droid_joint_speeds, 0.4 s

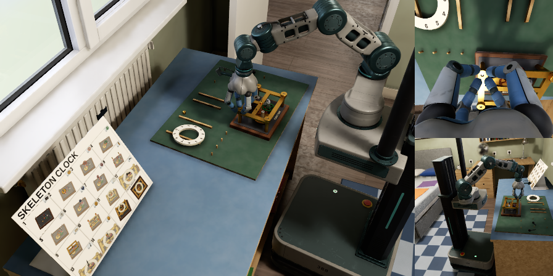R joints 86 -122 46 71 0 63 166, 482 116 108, -1 0 -100, -66 -75 1, 20, tips 0 -24 157, 19 0 155, 0 15 156, -19 0 158. Torso joints 524. Base. Camera -13 1253 1139, 35 -62 -70, -87 -49 0

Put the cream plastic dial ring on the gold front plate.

[-0.05, 0.03, -0.04, 0.06, 0.05, -0.03, -1.98, 0.56, 0.000, -0.070, 0.000, 0.078, 0.000, 0.005, 0.000, 0.086, 0.005, -0.079, 0.000, 0.000, 0.002, 0.000, 0.000, 0.000]
